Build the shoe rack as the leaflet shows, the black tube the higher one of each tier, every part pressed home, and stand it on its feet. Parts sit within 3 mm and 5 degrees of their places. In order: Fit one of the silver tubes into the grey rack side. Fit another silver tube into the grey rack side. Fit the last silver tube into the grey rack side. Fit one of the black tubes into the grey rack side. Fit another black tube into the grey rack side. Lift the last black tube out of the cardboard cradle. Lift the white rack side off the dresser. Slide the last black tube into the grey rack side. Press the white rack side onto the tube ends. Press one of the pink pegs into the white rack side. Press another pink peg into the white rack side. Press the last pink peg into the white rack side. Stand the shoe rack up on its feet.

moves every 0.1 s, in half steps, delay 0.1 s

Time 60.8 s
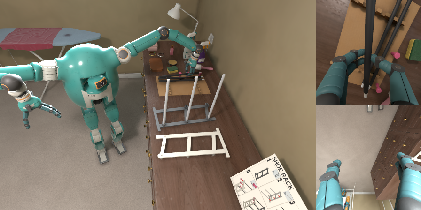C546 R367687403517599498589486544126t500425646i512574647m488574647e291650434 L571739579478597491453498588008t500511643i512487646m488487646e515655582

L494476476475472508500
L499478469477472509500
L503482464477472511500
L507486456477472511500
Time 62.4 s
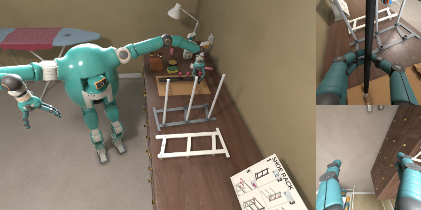C546 R367687403517599497589486544126t500425646i512574647m488574647e291650434 L589723540497553415404520517008t500512643i512487646m488487646e522668575

L540484462468478503500
L538486464470476503500
Re500500500 L536490463470476503500e507514487
L535494465470476505500
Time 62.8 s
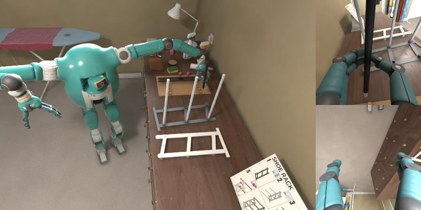C546 R367687403517599498589486544126t500425646i512574647m488574647e291649434 L598720531511533406402519495008t500512643i512487646m488487646e523673573

L533500465472478505500
L530504468472478505500
L526514469471478507500
L523518473475478508500
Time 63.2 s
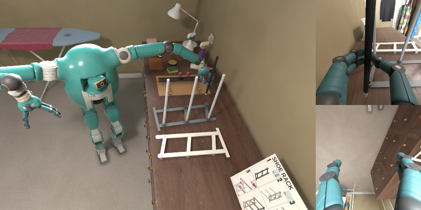C546 R367687403517599497589486544126t500425646i512574647m488574647e291650434 L605720524525513404403510476008t500512643i512487646m488487646e525678570

L518518476477480509500
L514516483482484506500
L512514486486490505500
L506506491491494502500
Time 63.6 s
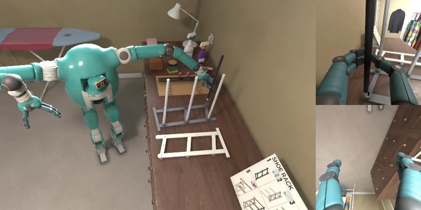C546 R367687403517599498589486544126t500425646i512574647m488574647e291650434 L608724520536502407407501464008t500512643i512487646m488487646e525682569

L503502497
L500500500500498500500
hold
L500498500t500467479i500534480
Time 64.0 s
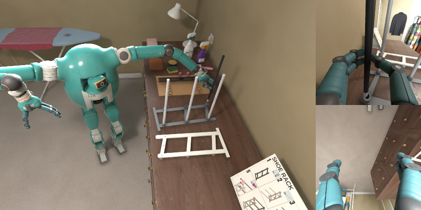C546 R367687403517599498589486544126t500425646i512574647m488574647e291650434 L609724519538500407407500462008t500512643i512487646m488487646e525682569

L500502500
L497506497498500500500
L495510497496500499500
L495510497497502497500
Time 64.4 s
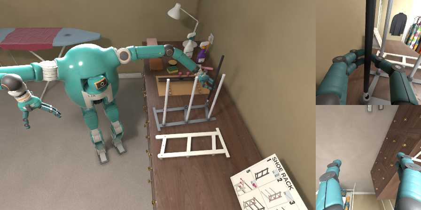C546 R367687403517599498589486544126t500425646i512574647m488574647e291650434 L608725519538499407407500462008t500512644i512487646m488487646e525683568

L495508497497500497500
L497510497
L498512500
L500512500
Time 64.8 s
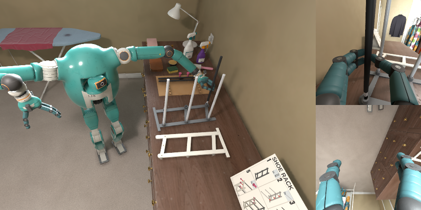C546 R367687403517599498589486544126t500425646i512574647m488574647e291650434 L607727518538497407407500462008t500512644i512487646m488487646e525685568

L500510500
L500510500
L500510500
L500512500
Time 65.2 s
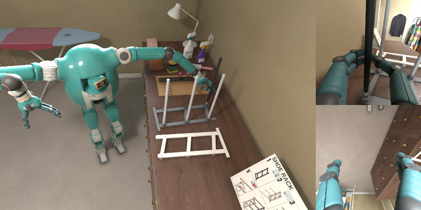C546 R367687403517599498589486544126t500425646i512574647m488574647e291650434 L607730518538497407407500462008t500512644i512487646m488487646e525687567

L500512500
L500510500
L500510500
L500512500
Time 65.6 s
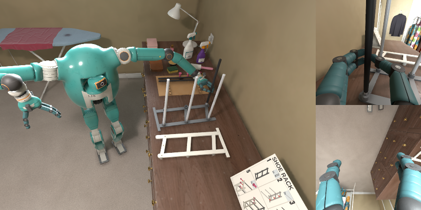C546 R367687403517599498589486544126t500425646i512574647m488574647e291650434 L607732518538497407407500462008t500512644i512487646m488487646e525690567

L500512500
L500510500
L500512500
L500512500
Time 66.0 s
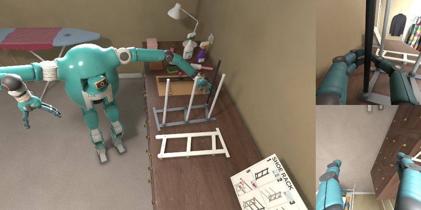C546 R367687403517599497589486544126t500425646i512574647m488574647e291650434 L608734518538497407407500462008t500512644i512487646m488487646e525693566

L500514500t500468480m500532481
L500520500
L502524500
L500528500
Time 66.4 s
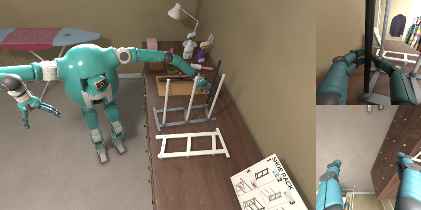C546 R367687403517599498589486544126t500425646i512574647m488574647e291649434 L608734518538495407407501462008t500512644i512487646m488487646e525695566

L500532500
L500536500t500465476i500532482m500529484
R504500499 L504502501500500500500
hold
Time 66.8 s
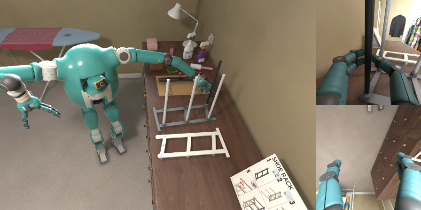C546 R366687403517599498589486544126t500425646i512574647m488574647e291650434 L608735518537495407407501462008t500512644i512487646m488487646e525697565

R506496501
L500504500
hold
hold
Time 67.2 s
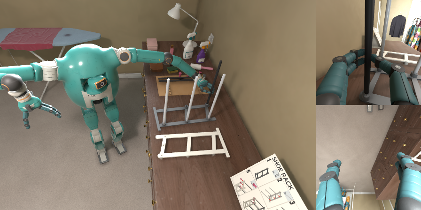C546 R367687403517599497589486544126t500425646i512574647m488574647e291650434 L609735518538495407407501462007t500512644i512487646m488487646e525697565

hold
L498502500
L498500500
hold
L500500500
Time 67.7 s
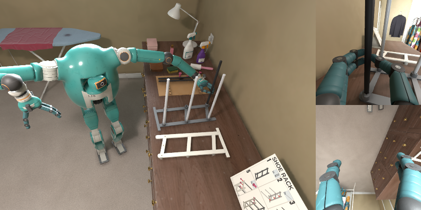C546 R367687403517599497589486544126t500425646i512574647m488574647e291650434 L609734518538495407407501462007t500512644i512487646m488487646e525696566

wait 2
Lt500481490i500517492m500516493
Lt500501500i500501500m500501500
Lt500501500i500499500m500499500
Lt500502500i500498500m500498500
Lt500503500i500497500m500497500
Lt500503500i500497500m500497500
hold
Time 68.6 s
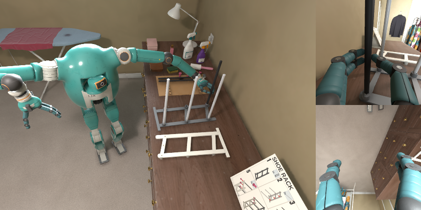C546 R367687403517599497589486544126t500425646i512574647m488574647e291650434 L608734518538495407407501462015t500516644i512483647m488484646e525696566

Lt500502500i500497499m500498500
Lt500503501m500498500
Lt500503501i500498500
L495500511
L487502530m500499500
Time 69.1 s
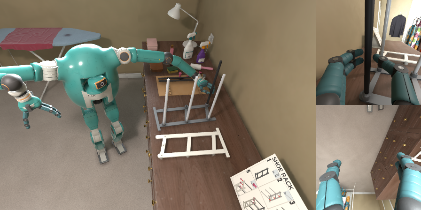C546 R367687403517599498589486544126t500425646i512574647m488574647e291650434 L608735519538495407407501462022t500520645i512480647m488481646e525695566

L478498548502502499500t500501500
L469492558507504498500
L461482560515508496500
L454470555523514491500
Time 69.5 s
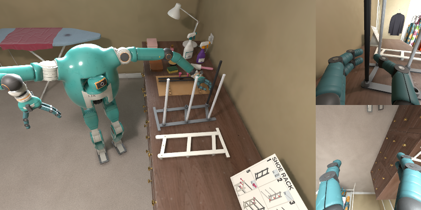C546 R367687403517599498589486544126t500425646i512574647m488574647e291650434 L602733531535500406406505465024t500521645i512480647m488480646e524687573

L451462548528518488500
L450462545530518489500
L452462546531518489500
L452462544531518489500
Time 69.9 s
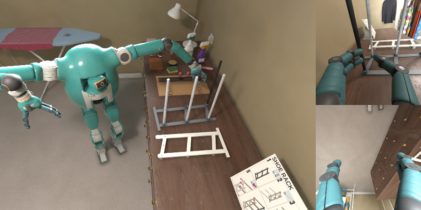C546 R367687403517599498589486544126t500425646i512574647m488574647e291650434 L591725542524518405404520480024t500521645i512480647m488480646e521670579

L453466542530520489500
L453468540530520489500
L457472535529520491500
L457476531529520491500
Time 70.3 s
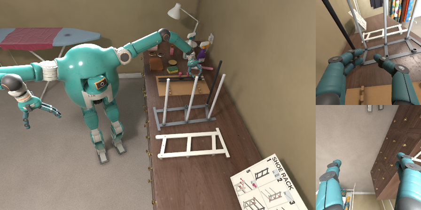C546 R367687403517599498589486544126t500425646i512574647m488574647e291650434 L580719550513537408405531499024t500521645i512480647m488480646e515655582

L458482527529520491500e470450513
L461484524529520491500
L464490520529522491500
L466498514529522493500
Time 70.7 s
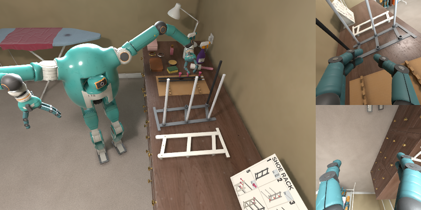C546 R367687403517599498589486544126t500425646i512574647m488574647e291649434 L572716556504556417409536520024t500521645i512480647m488480646e509645584

L469498509529522493500
L475500508529522493500
L479502509529522493500
L485504511527522492500
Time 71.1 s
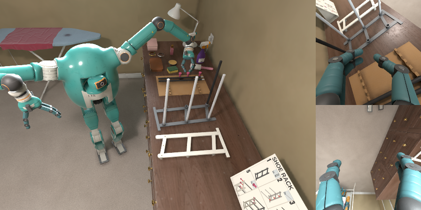C546 R367687403517599498589486544126t500425646i512574647m488574647e291649434 L565717559494574433418535545024t500521645i512480647m488480646e505638583

L489504510527522492500
L495504511529522493500
L500504510529522493500
L503504511526524494500
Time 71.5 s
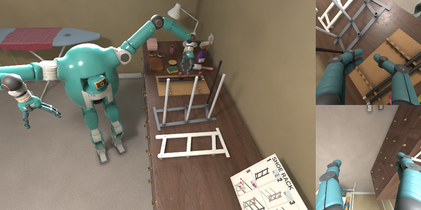C546 R367687403517599497589486544126t500425646i512574647m488574647e291649434 L564718562490585449428529563024t500521645i512480647m488480646e504635580

L505506512526524494500
L509510515528522495500
L512514517528522495500
L514520518526524494500
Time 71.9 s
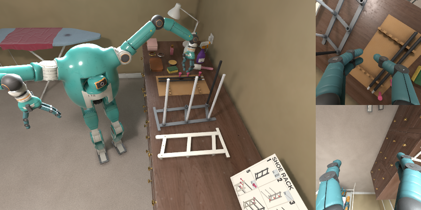C546 R367687403517599497589486544126t500425646i512574647m488574647e291649434 L566720565487594470441517579024t500521645i512480647m488480646e506635577

L516528520526524494500
L517534525528522496500
L518540529528522496500
L519548531528524496500
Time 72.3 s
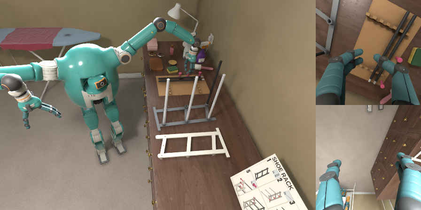C546 R367687403517599498589486544126t500425646i512574647m488574647e291649434 L570728571487599492457502590024t500521645i512480647m488480646e509639574

L523554534528524496500
L522562536527524498500
L522566538525522498500
L523566541525522498500
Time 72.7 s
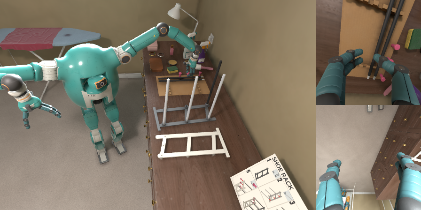C546 R367687403517599498589486544126t500425646i512574647m488574647e291649434 L575741579490599514473484595024t500521645i512480647m488480646e515648575

L522560536525520498500
L519552531521518497500
L515544524517516498500
L510534519513512499500
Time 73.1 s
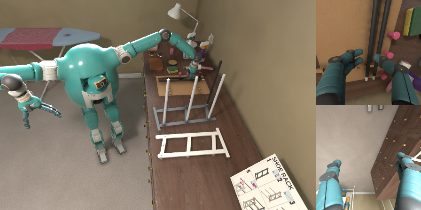C546 R367687403517599498589486544126t500425646i512574647m488574647e291649434 L579752587494595530486469594024t500521645i512480647m488480646e519660578

L507520512509506498500
hold
L500502500
hold
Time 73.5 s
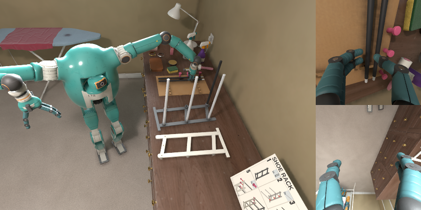C546 R367687403517599498589486544126t500425646i512574647m488574647e291649434 L580755588496594534488466593024t500521645i512480647m488480646e519662578

hold
L502514507500502500500
L503528511
L503538513
L503542515
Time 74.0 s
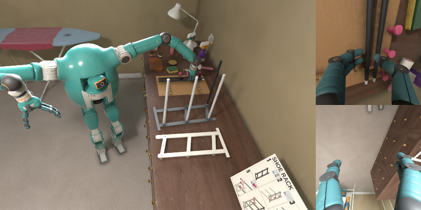C546 R367687403517599498589486544126t500425646i512574647m488574647e291649434 L581759590496594534489466593024t500521645i512480647m488480646e520667579

L501538515
L498528510
L499514506
hold
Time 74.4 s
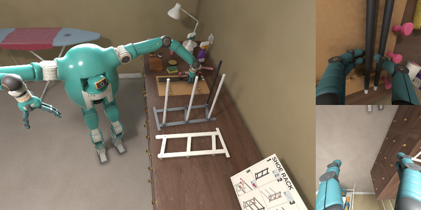C546 R367687403517599498589486544126t500425646i512574647m488574647e291649434 L581766592496594534489466593024t500521645i512480647m488480646e520672581

hold
hold
Lt500496501i500506500m500504501
hold
Lt500496500i500506500m500505500
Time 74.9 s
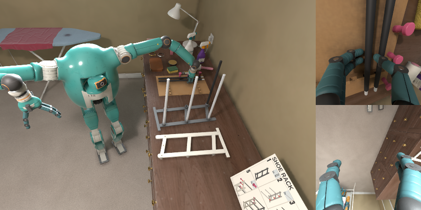C546 R367687403517599498589486544126t500425646i512574647m488574647e291649434 L581767592496594534489466593018t500518646i512483647m488482647e520672581

Lt500494500i500506500m500506500
Lt500494500i500506500m500506500
Lt500497500i500501500m500506500
L500500500t500485493i500513495m500512495
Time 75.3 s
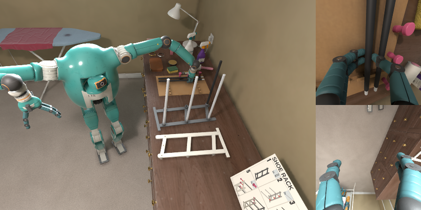C546 R367687403517599498589486544126t500425646i512574647m488574647e291649434 L581766592496594534489466593012t500515647i512486648m488486648e520672581

Lt500471482i500524487m500523487
Lt500462472i500533480m500532480
Lt500464474
L500488500t500464475i500533481m500532482
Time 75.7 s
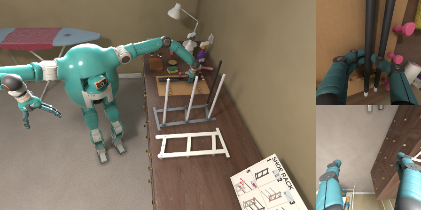C546 R367687403517599498589486544126t500425646i512574647m488574647e291649434 L581767592496594534489466593007t500511644i512487647m488487646e520672581

L500468500t500465476
L498448493498498501500
L492434482492494506500
L485434468487488511500
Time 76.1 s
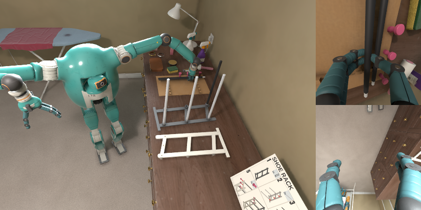C546 R367687403517599497589486544126t500425646i512574647m488574647e291649434 L580756591494595532488468594007t500511644i512487647m488487646e519664579

L478444454482482516500
L474452444479478520500
L473456444479476520500
L473456444479476520500
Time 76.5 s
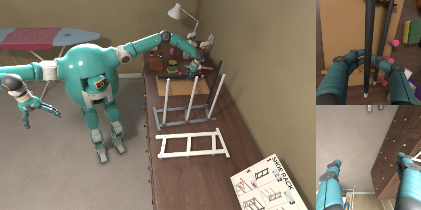C546 R367687403517599498589486544126t500425646i512574647m488574647e291649434 L574745579478596516477479595007t500511644i512487647m488487646e519660577

L473456442477476519500
L473460440477476519500
L473462440477478519500
L474464438474478521500
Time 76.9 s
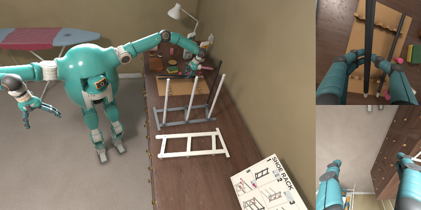C546 R367687403517599498589486544126t500425646i512574647m488574647e291649434 L568736566463593494463491592007t500511644i512487647m488487646e519659577

L477464435473478518500
L479468435473480518500
L483472434473480518500
L487476433473480518500
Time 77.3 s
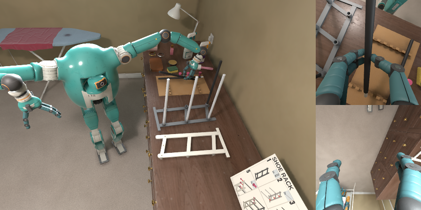C546 R367687403517599498589486544126t500425646i512574647m488574647e291649434 L563729551454584470449502586007t500511644i512487647m488487646e519659577

L489480436473480518500
L493484436473480518500
L495486437473482518500
L499488436472482520500
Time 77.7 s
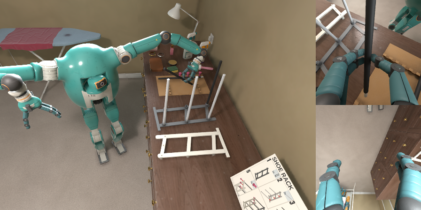C546 R367687403517599498589486544126t500425646i512574647m488574647e291649434 L560724536449568448436510576007t500511644i512487647m488487646e520663577

L501490438472480520500
L502494443473480518500t500466477i500534480m500533481
L503496447473480518500
L506498452474480521500
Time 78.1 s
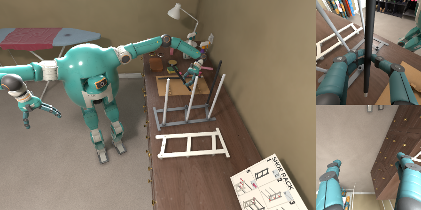C546 R367687403517599498589486544126t500425646i512574647m488574647e291649434 L561722523449548429424514564007t500511644i512487647m488487646e521669578

L506500458474480521500
L509504465476480521500e506530499
L511508474476480521500
L513508479476480521500
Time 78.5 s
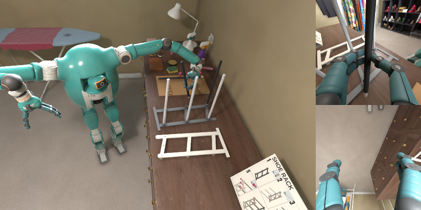C546 R367687403517599498589486544126t500425646i512574647m488574647e291650434 L562722515455526415414511549007t500511644i512487647m488487646e522677578

L515510487478480521500
L515512489481482520500
L513510491484484517500
L510508492488486514500
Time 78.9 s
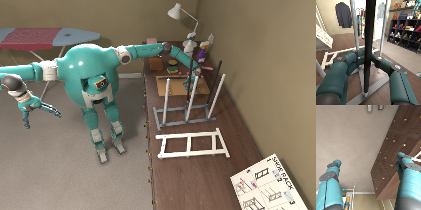C546 R367687403517599497589486544126t500425646i512574647m488574647e291649434 L566724512464507407407504536007t500511644i512487647m488487646e522685579

L507506496491490512500
L503504497492494506500
hold
L500500500500498500500
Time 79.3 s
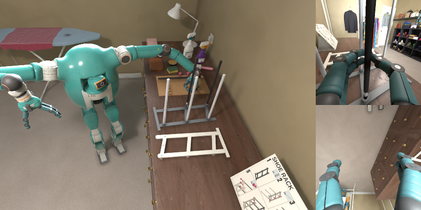C546 R367687403517599498589486544126t500425646i512574647m488574647e291649434 L567725511469500405405500531007t500511644i512487647m488487646e521688580

hold
hold
L502502500498500500500
L501506502496500501500
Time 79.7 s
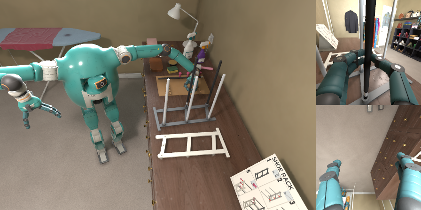C546 R367687403517599498589486544126t500425646i512574647m488574647e291649434 L567725511469500405405500531007t500511644i512487647m488487646e521688580

L501510502
L501512502498500501500
L500510500
L500510500t500466478i500534479m500533480
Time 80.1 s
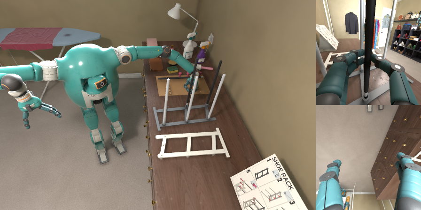C546 R367687403517599498589486544126t500425646i512574647m488574647e291650434 L567727511469498405405500531007t500511644i512487647m488487646e521691579

L500512500
L500512500
L500512500
L500512500
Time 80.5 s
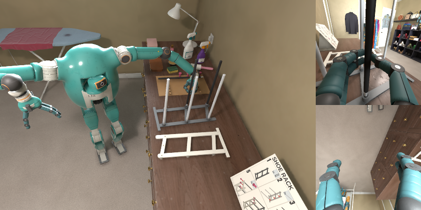C546 R367687403517599498589486544126t500425646i512574647m488574647e291649434 L567730511469498405405500531007t500512644i512487647m488487646e521694578

L500512500
L500510500
L500510502
L500512502
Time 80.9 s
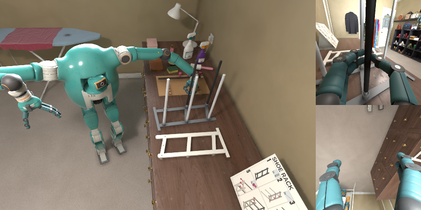C546 R367687403517599498589486544126t500425646i512574647m488574647e291649434 L567732511469498405405500531007t500512644i512487647m488487646e521696578

L500512500
L500510500
L500510500
L500512500
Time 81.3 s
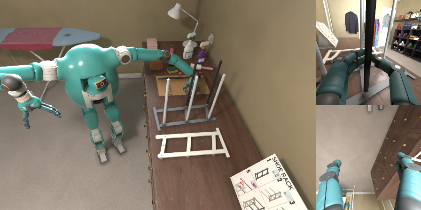C546 R367687403517599498589486544126t500425646i512574647m488574647e291649434 L567734511469497405405500531007t500512644i512487647m488487646e521699577

L502514500
L502518500
L502522500
L501528502
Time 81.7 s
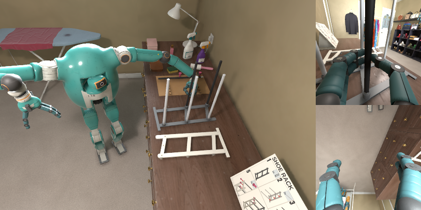C546 R367687403517599498589486544126t500425646i512574647m488574647e291649434 L568734511469496405405501531007t500512644i512487647m488488646e521701575

L500532502t500464475i500533482m500531483
L502502500502500500500
hold
hold
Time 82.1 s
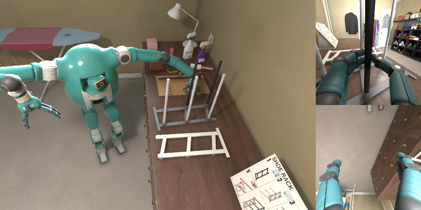C546 R367687403517599498589486544126t500425646i512574647m488574647e291650434 L568735511469496405405501531007t500512644i512487647m488487646e521700575

hold
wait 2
L502500500
hold
L500498500
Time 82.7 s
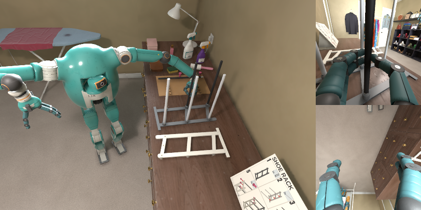C546 R367687403517599497589486544126t500425646i512574647m488574647e291650434 L568735511469497405405501531007t500512644i512487647m488487646e521700575

L500496500
hold
L500496500498500500500
hold
